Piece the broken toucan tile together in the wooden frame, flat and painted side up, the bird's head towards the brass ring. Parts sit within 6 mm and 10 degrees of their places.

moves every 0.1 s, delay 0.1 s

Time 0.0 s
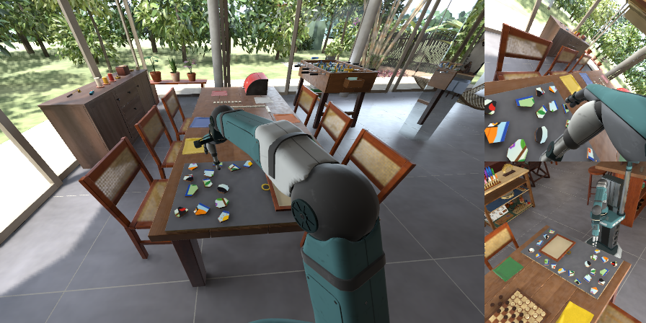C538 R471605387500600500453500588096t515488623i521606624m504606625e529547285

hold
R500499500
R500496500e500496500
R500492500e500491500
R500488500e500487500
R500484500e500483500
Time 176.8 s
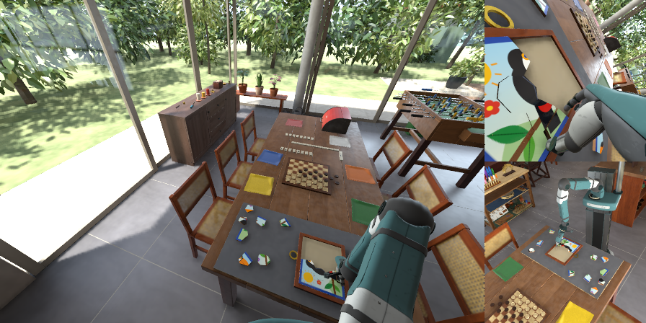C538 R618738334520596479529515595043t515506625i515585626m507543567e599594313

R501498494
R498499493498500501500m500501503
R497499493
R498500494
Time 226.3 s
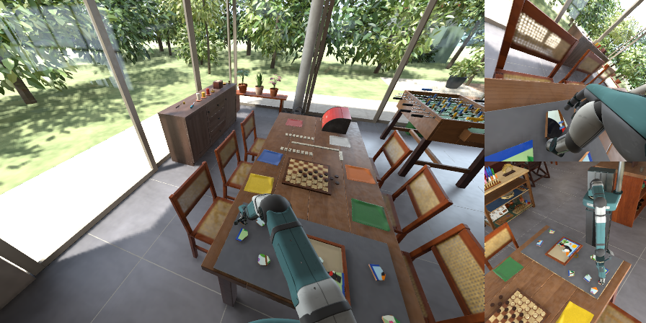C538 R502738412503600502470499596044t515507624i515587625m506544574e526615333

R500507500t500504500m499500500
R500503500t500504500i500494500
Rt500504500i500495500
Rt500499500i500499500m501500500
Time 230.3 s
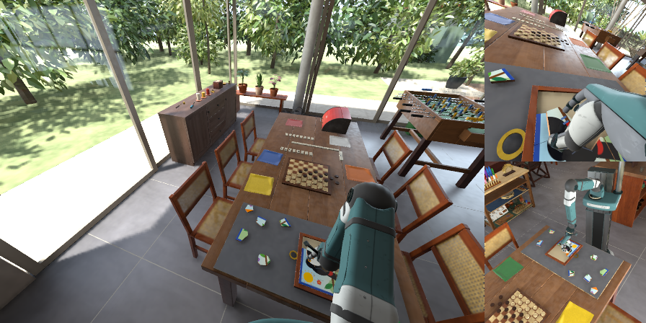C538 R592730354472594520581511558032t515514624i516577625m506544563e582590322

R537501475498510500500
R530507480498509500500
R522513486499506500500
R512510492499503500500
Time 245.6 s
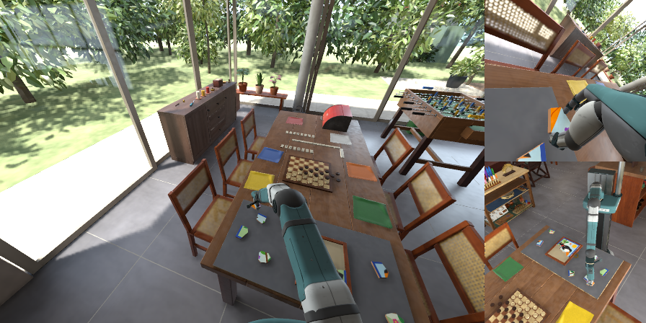C538 R524723425509600502476500597028t515517624i515575625m506544566e537608335

R542500466497507500500
R542500466497507500500m500501498
R542500466497507499500
R543500465497507499500
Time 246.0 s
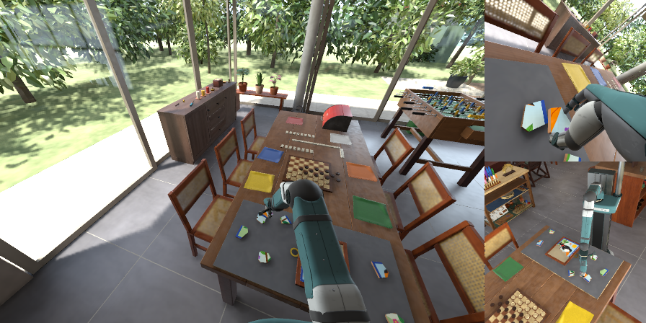C538 R541723410509600498486504599028t515517624i515575625m506544563e545597332

R543500466497508500500
R542500466497508500500
R543500466497508500500
R543500466497509500500
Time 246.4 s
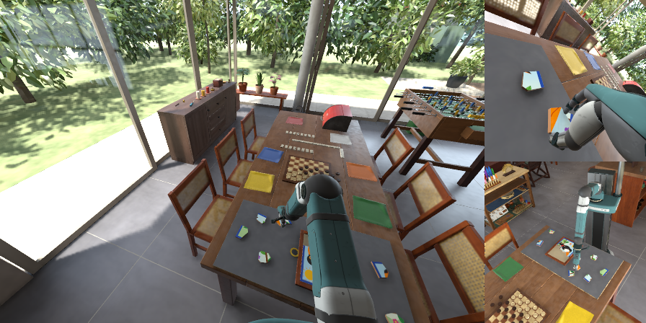C538 R558723395509599493497507600029t515517624i515575625m506545562e555590330

R543501465497509500500
R543500466497509500500
R543500465497510500500
R543500466497511500500
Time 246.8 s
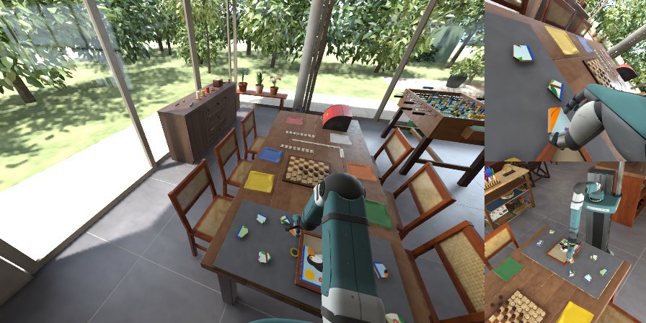C538 R576723381508599488510511599029t515517624i515575625m506545562e565586326

R541500467498510500500
R538501470498509500500
R530507476498508500500
R522512483498506500500
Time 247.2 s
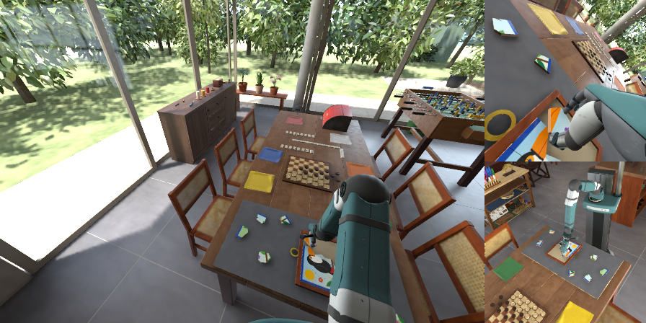C538 R592723367505599484524514596029t515517624i515575625m506545562e576583321

R512510491499503500500
hold
hold
hold
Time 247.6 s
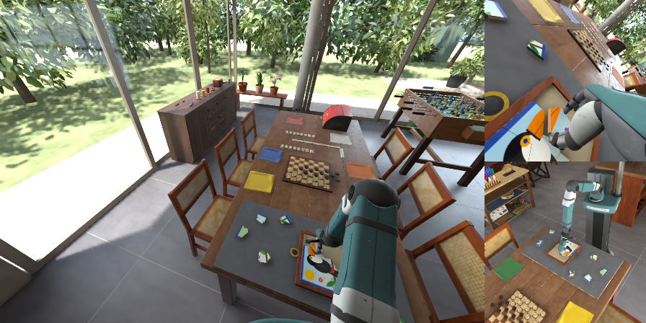C538 R597726363504598483529515594029t515517624i515575625m506545562e580586321

hold
R501503500
R502506501t499511499
R501508501
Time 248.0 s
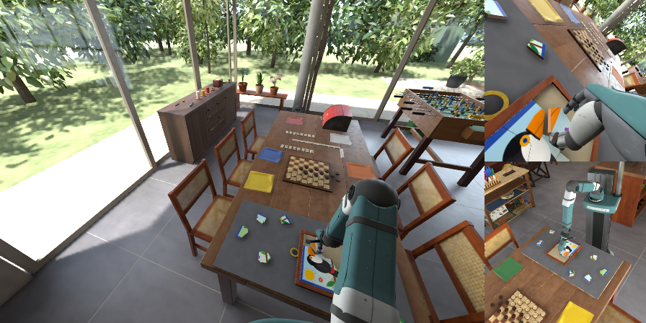C538 R598727363504598483529515594029t515517624i515575625m506545562e580586321

R500508500500499500500t500508499i501491499
R500507500t501503500i500497500
R500504500t501499500i500501500
R500502500500500500500t501497500i500503500
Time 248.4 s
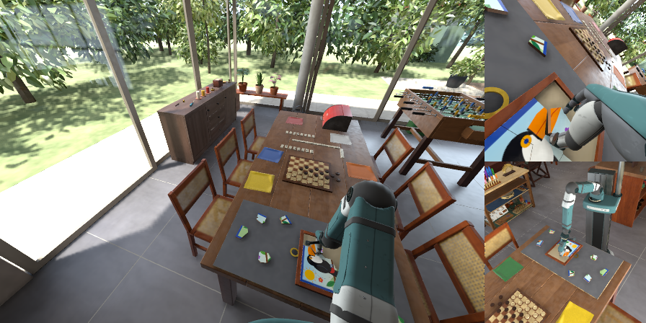C538 R598730363504598483529515595030t514516625i515576626m506545562e581589322

R500500500t500495500i500505500
Rt500494500i500508500m500499505
R500499499t500496500i500506500m500499506
R503498497497500501500i500503500m500500506
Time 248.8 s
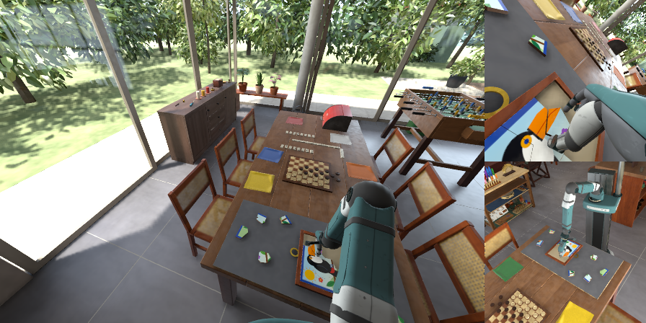C538 R598730363504598483529515595038t515510625i515583626m506544565e581589322

R506498495495500502500m500500506
R503498494496500501500m500500506
R499499494
R497499495
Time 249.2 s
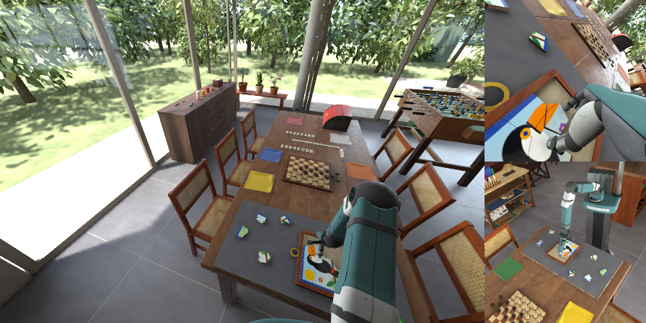C538 R599730361503597478528521594040t515509624i515584626m506544573e582588321

R498500496
R499500498
Ri500499500
hold
hold
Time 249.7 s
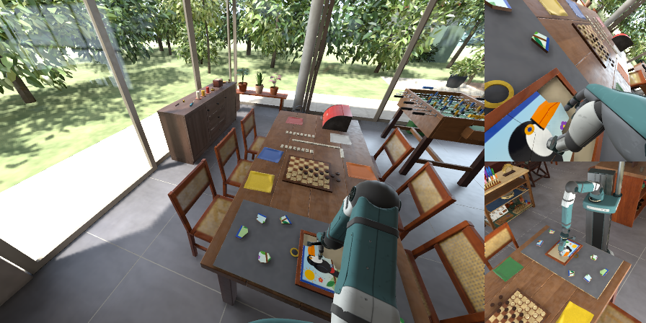C538 R599730359503597478528521594040t515509624i515585626m506544574e582588321

R501491501
R500483503t500499500i500501500
R490483501501500501500
R476489498503501502500
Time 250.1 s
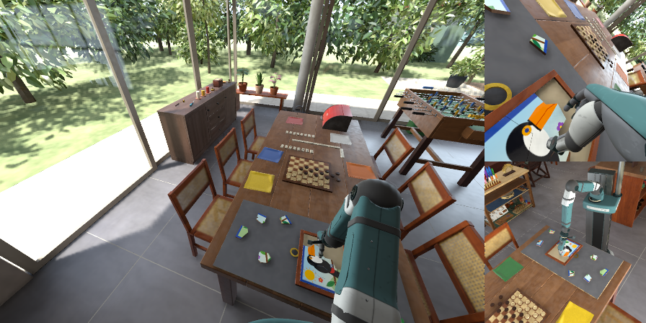C538 R599726360503597478528520594040t515509625i515584626m506544574e581585320

R461494495506502503500t500499500
R449498493508502504500
R444500493508501504500
R443500493508500505500
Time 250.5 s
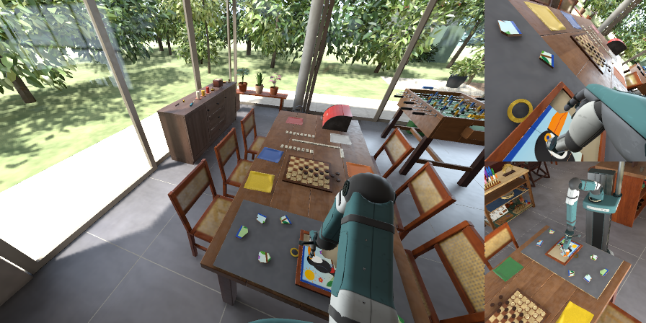C538 R584723358499599485530514594042t515508625i515585626m506544574e573581321

R443500494508499506500
R442500493507499507500
R442501493507498508500
R443501493507498508500
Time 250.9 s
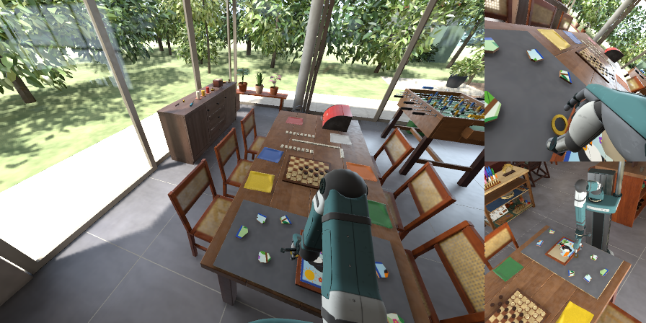C538 R560723356491600497528506596042t515508625i515585626m506544574e560581325

R446501494506498509500
R450501495506497508500
R460504495504497507500
R472506496503498505500
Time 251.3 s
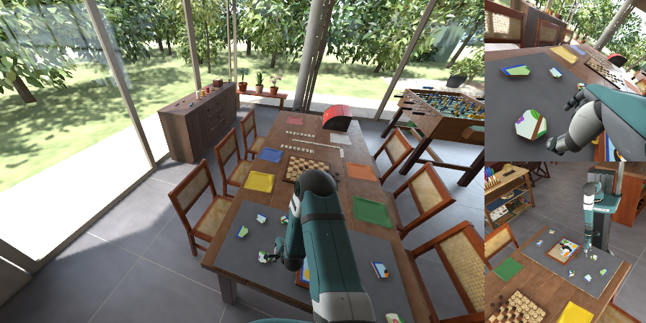C538 R538723353479598505524500597042t515508625i515585626m506544574e545585328

R485504499
R494502500
hold
hold
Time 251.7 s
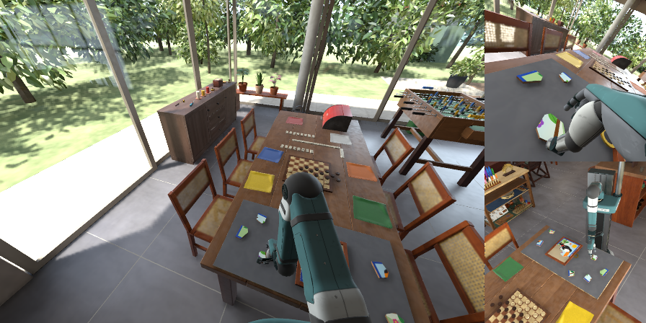C538 R530725352475597508523498597042t515508625i515585626m506544574e540588329

R497509501500499500500
R494518501
R495519501
R498515500t500503500i500497500
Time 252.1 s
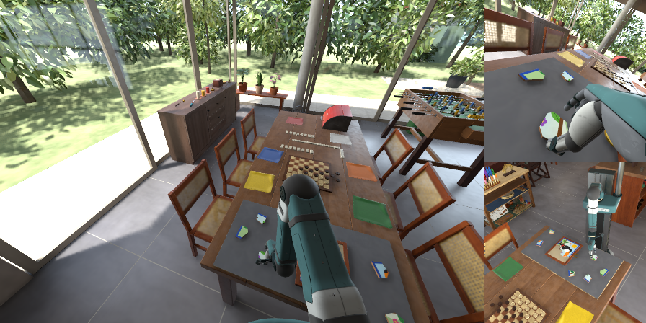C538 R529729353475596507522498598042t515508625i515585626m506544574e538592330

R500511500500500500500
R501507500t500503500i500497500
R500503500t500504500i500495500
R500501500
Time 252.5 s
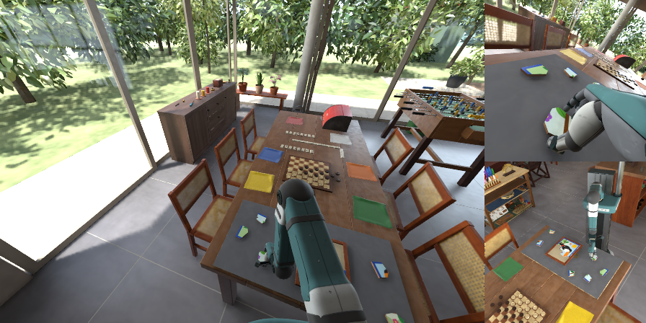C538 R529734353475596507521499598038t515511625i515583626m506544574e538597332

Rt500503500i500495500
Rt500503500i500495500
Rt500499500i500499500
Rt500504499i500496499
Rt501508499i501493499m500500497
R500500500500499499500t501511499i501490499
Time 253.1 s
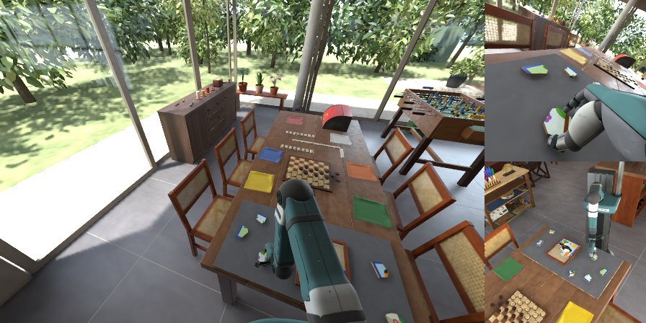C538 R529734353475596507521499598033t515513624i515577625m506544574e538597332

R499500501499494495500m500500497
R498499501499487490500t500512499i501489499m500500497
R498499501499480485500m500500497
R497499500500475482500i501489498m500500497
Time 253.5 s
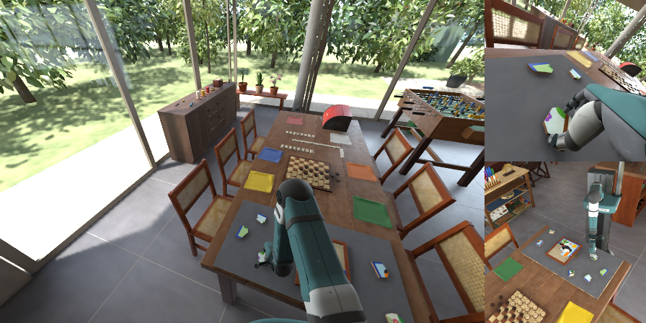C538 R528734353484599503509498600032t516514624i515577626m506544569e537596332

R496500500502472480500m500500497
R496500499503472480500
R496500498505472480500m500500497
R497501497508473481500
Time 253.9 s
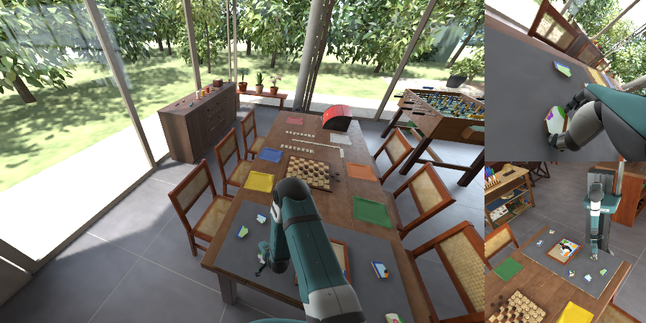C538 R528734353511599505468498595032t515514624i515576625m506544566e535594330

R497502497508476484500
R498500498506484489500m500501498
R500491501499504503500
R504480503492522515500
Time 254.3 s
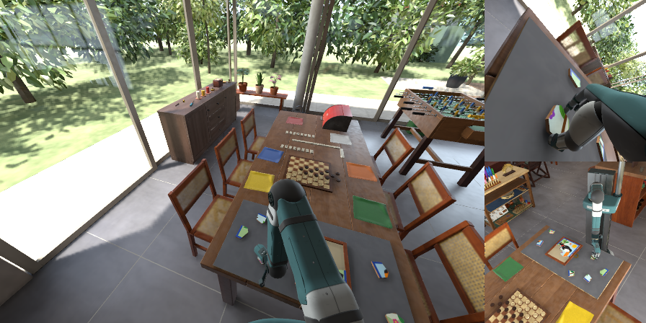C538 R528734353526594520443499582032t516514624i515576625m506545563e532596330

R512473503493522514500
R521473501496514506500
R534482502497511501500
R545493504497513500500
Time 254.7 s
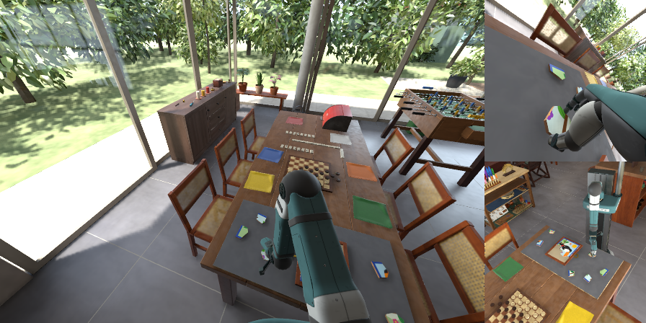C538 R534723353515599506468499595032t515514624i515576625m506545563e537584327

R551499504497515501500
R553500503497515501500
R553500503497515500500
R554500504497515500500
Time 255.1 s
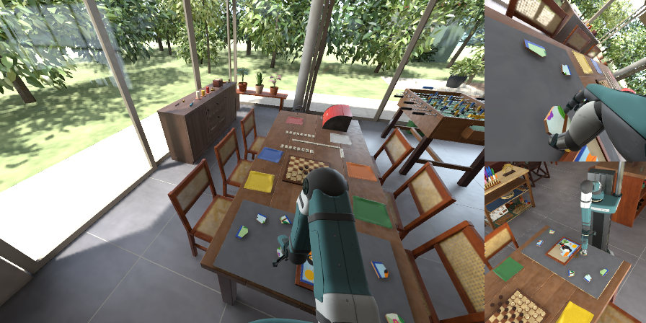C538 R554723354514599498489504599032t515514624i515576625m506545563e551581325

R554499504497515501500
R554499503498514501500
R554499502498514501500
R554500502497513501500
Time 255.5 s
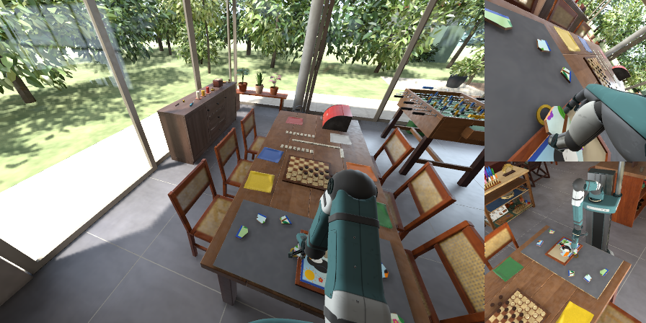C538 R576723356511599491510508599032t515514624i515576625m506545563e566580323

R554500503497513501500
R553500502498512501500
R550499502498511501500
R546500501498510501500
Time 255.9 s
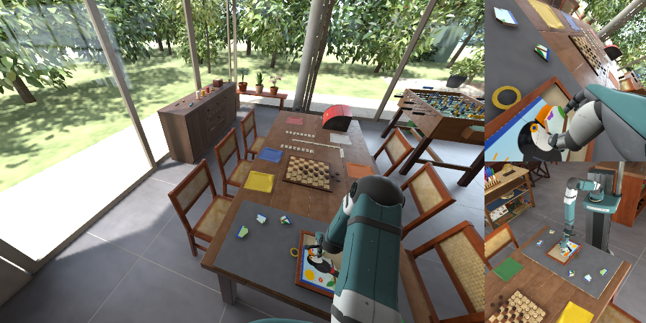C538 R597723357507599486528512595032t515514624i515576625m506545563e579581319

R536507501499508501500
R526513500499505501500
R514510500
R505504499500501500500
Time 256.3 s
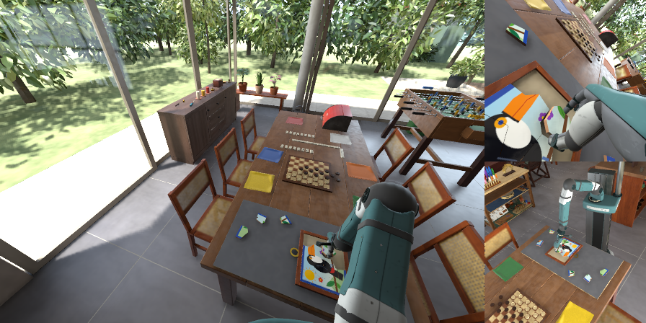C538 R610726358504598483537515592032t515514624i515576625m506545563e587585317

hold
hold
R501502501
R502505502500499499500
